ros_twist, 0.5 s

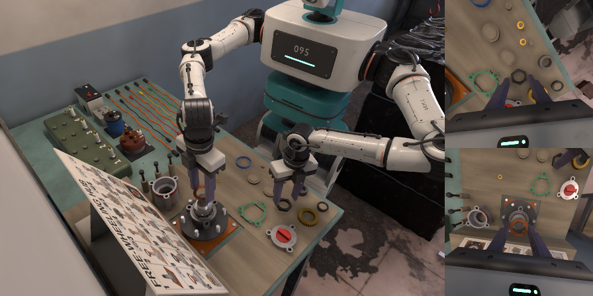R 573 -7 978, 0 0 -100, 10 100 0, 51. L 347 138 847, 0 0 -100, -85 53 0, 54. Base. Camera 919 358 1602, -56 -47 -68, -65 76 1

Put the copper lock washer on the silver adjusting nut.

right_twist: {linear: {x: 0.002, y: 0.000, z: -0.070}, angular: {x: 0.00, y: 0.00, z: 0.00}}
right_gripper: {position: 0.041}
left_twist: {linear: {x: 0.000, y: 0.000, z: 0.000}, angular: {x: 0.00, y: 0.00, z: 0.00}}
left_gripper: {position: 0.054}
cmd_vel: {linear: {x: 0.000, y: 0.000}, angular: {z: 0.000}}
